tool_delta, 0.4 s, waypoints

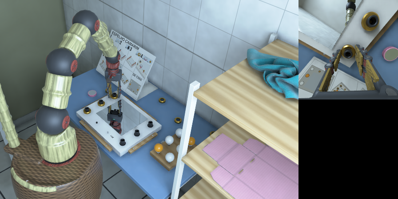R -154 1251 1463, 1 100 1, -98 1 18, 42. Base. Camera 1307, 3 66 75, 100 -5 0

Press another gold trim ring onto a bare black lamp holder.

R501500501499500500512 B500500500
